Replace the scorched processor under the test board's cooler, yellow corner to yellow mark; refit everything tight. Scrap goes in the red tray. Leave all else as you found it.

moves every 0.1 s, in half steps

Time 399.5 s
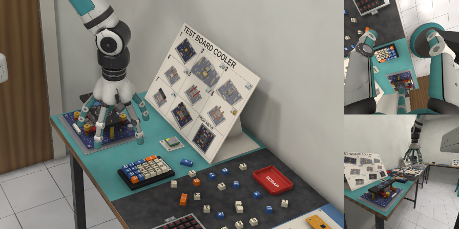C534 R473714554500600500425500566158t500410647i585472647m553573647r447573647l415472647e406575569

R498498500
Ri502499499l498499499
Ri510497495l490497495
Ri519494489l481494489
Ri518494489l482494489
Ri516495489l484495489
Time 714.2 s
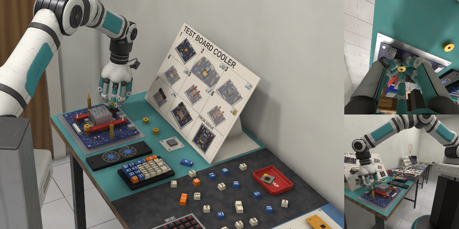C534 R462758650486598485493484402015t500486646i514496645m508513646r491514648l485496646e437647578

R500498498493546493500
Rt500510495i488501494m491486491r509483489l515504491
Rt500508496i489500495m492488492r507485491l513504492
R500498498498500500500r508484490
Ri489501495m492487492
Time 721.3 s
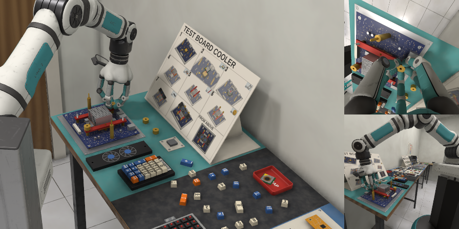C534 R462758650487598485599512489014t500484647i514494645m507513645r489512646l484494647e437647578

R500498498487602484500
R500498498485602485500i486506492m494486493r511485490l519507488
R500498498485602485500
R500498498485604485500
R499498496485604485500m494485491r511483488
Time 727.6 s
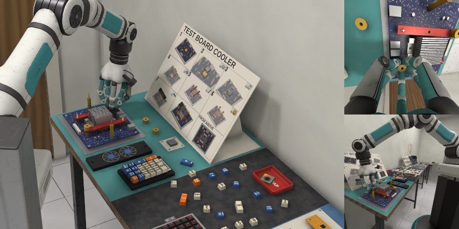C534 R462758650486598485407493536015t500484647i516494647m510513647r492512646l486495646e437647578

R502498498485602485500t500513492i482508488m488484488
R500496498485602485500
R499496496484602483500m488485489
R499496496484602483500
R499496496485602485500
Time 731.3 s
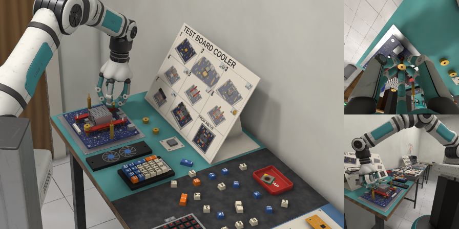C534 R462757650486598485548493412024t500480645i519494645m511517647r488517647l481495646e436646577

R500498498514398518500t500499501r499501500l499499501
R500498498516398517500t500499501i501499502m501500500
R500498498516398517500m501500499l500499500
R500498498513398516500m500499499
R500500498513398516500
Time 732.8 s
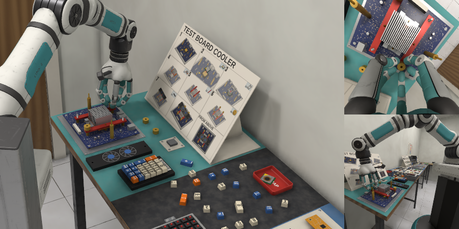C534 R462757650487598484476512596027t500479647i520493647m513518646r487517647l480494646e436646577

R500498498514398518500
R502498498515398515500
R500498498515398515500
R500498498514398518500
R500498498514398518500
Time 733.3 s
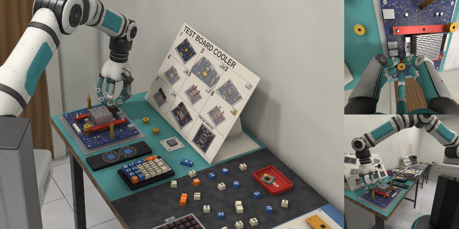C534 R462757650486598484407493537027t500479647i520493647m513518646r487517647l480494646e437646577

R500498498515400515500
R500500498513414514500
R500502498510430510500
R500502498506458507500
R500500498
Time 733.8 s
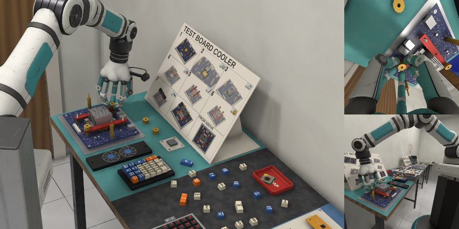C534 R462757650486598484407482468027t500479647i520493647m513518646r487517647l480494646e437646577

R500500498500498500500
hold
R500498498t500501500i498501500r501499500
R500500498t500504500i495502500m498497500r503496500l504501500
R500504498t500505500i494502499m497496500
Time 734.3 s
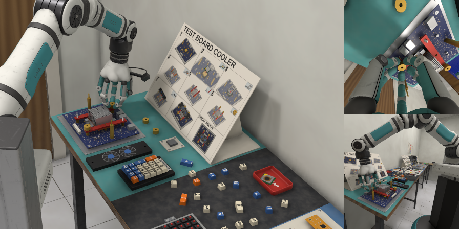C534 R462758650486598484407482467023t500481647i518494647m512516647r489516647l481494647e437646578

R500504498t500505500i494502499r503496500l504501500
Rt500501500i499500500m497496500r503495500l505502500
R500500498500502500500t500499500m500499500r501499500
R500500498500504500500t500502499i496501498m498497498r502497498l502501499
R500500498497520496500t500508496i489503494m494492494r506492494l508502495
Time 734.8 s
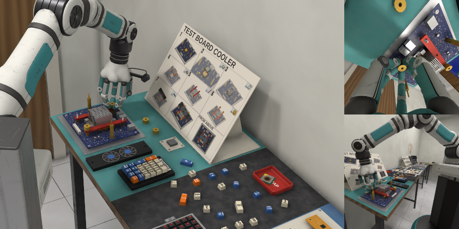C534 R462758650486598484407482469019t500483647i517495647m511515647r490513647l485495647e437647578

R500500498494542493500t500513494i483506490m490486491r510487491l514504491
R500500498492568489500t500511495i485505491m491488492r509488492l513503492
R500498498489588486500t500509495i486505492m492489493r507489493l511502493
R500498498487598484500t500510495i485506491m491488492r507488492l512502493
R500498498485602485500t500511494i483507490m490487491r508486491l514502492
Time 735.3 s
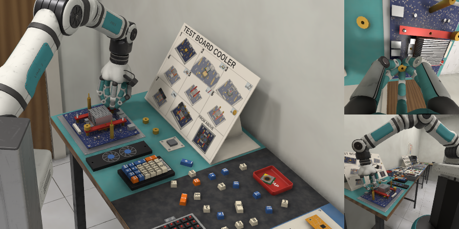C534 R462758650486598485409494541015t500484647i515494647m510513646r492512646l486496645e437647578

R500498498485602485500t500513493i481508488m489486490r509485490l516503491
R500498498484602483500i481509488
R500498498486602482500t500514492l516503491
R500498498486602482500r508486491l516502491
R500498498485602485500
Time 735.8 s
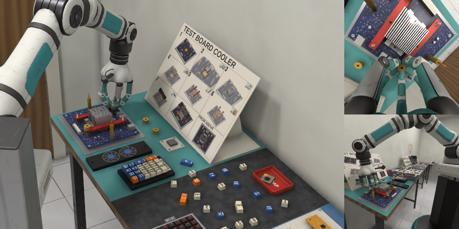C534 R462758650487598485480512597014t500484647i515494647m509512645r492511645l486495646e437646578

R500498498485602485500
R499498496485602485500i481510487m491489492r508487492
R499498496484602483500t500514493i483510489m492491494r507489494l515502492
R500498498484602483500t500511494i487509492m495494497r505492496l512501494
R500498498485602485500t500513493i486509491m495492496r506491495l514501492
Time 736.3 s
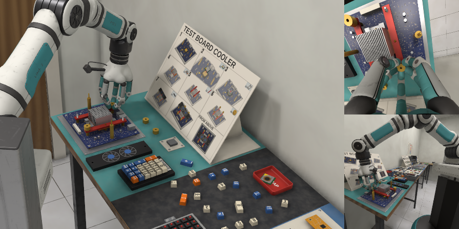C534 R462758650487598485561520577015t500483648i515494647m508512645r491511646l485494647e437647578

R500498498487602484500t500515491i484509489m494491495r508489493l517503490
R500500498485602485500t500516490i482509488m493489493r510487491l519503488
R500498498485602485500i483509489
R500498498485604485500t500515491m493490494
R500498498484604483500
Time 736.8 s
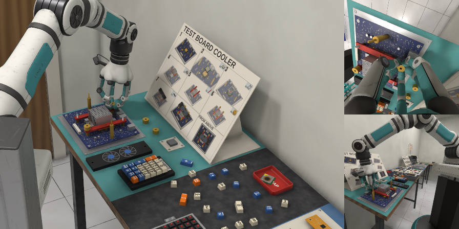C534 R462758650486598485598511483014t500484647i514494646m509512645r491512646l484495647e437647578

R500498498484602483500
R500500498487602484500r508484490l521501487
R500500498487602484500i485512490m490491494r506482490
R500500498485604485500
R500500498485604485500i487515490m488492493r503479489l520500488
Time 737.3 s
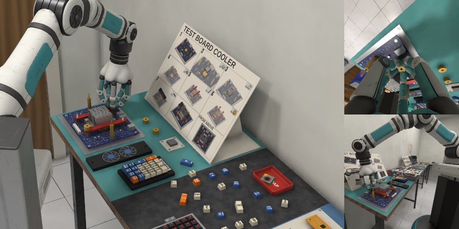C534 R462758651486598485544492411015t500486645i511492645m512509645r495517647l485495646e437647578

R499500496485604485500m486494493r501477489l521498488
R499500494487592484500i490516491m484495493r499475488l520502488
R499500494487574488500t500511494i491516492m483497493r500474487l516506489
R494498493493548493500i494516493m484498494l511512492
R493498493497522496500
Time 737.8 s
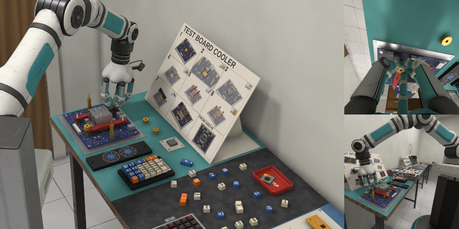C534 R463758651487598485480483404013t500488645i510498644m511507644r494518648l490489644e437647578

Rt501509494i493510494m485500495r501473486l512513491
R491498496498502500500t501509495l512514491
Ri495508496
Rt501508496i494506496m487496494r503474486
Rt500504498i497504498m494498498r504489495l506506496
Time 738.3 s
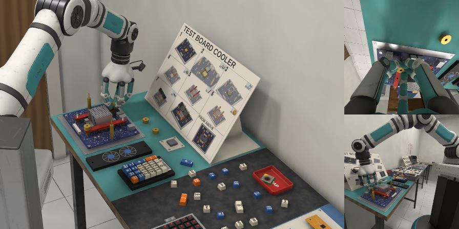C534 R463758651487598485479482404014t500488645i510497644m510509645r495518648l489490645e437647578

Rt500500499i500500499m499500500r499500500l501500500
Ri500500499m500501500r499500500l499500500
Rt500500499i500501499r498500500l499500500
R493500495500498502500t500500499i500501499m499502499r498500500
Rt500499499i501502499m499502499r497501500l499500499
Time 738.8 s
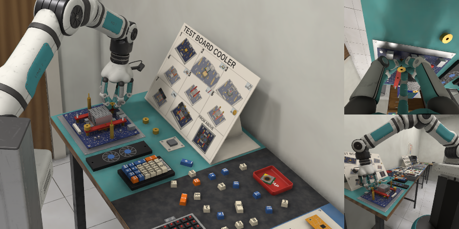C534 R462758651487598485479482404019t500485645i513495645m513510646r494520648l486489645e437647578

Rt500496500i505500500m500505500r495503500l496500500
R495498497t500493501i507500501m500507500r494501499l495502500
R497490496t500493502i508499502m500508501r494501499l495503501
R497476496t500496501m500505501r494500500l496503501
R503468495502490502500t500499501i502499501m500502501r494499500l498502501
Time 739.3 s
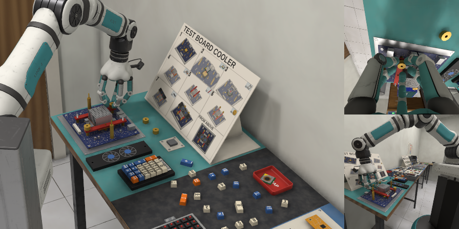C534 R462755650486598485480482404029t500478646i521494646m513518646r488520646l480492646e436646577

R509468496505474503500r498498501l498502501
R519476492509452504500r500499500
R527484490513430505500
R532490487516416507500
R536494486516406507500
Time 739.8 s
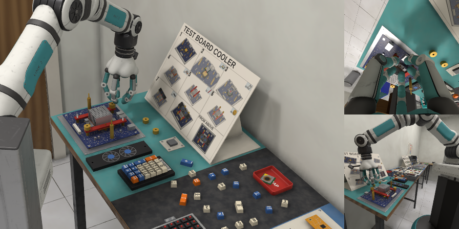C534 R467751649489599488529491405029t500478647i521494646m513518647r487518646l479493647e438641574

R536498484515402505500
R536500486515402505500
R536504484515402505500
R536506484513402503500i500499500
R536508486513400501500
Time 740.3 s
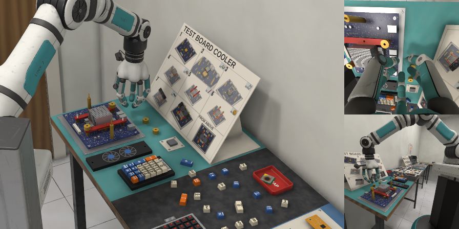C534 R477752645494600493593504463029t500478647i521494646m513518647r487518646l479493647e441639571

R536510486512400500500
R536512486510402498500
R536514484508404498500
R530518488507412496500
R526518488505428497500
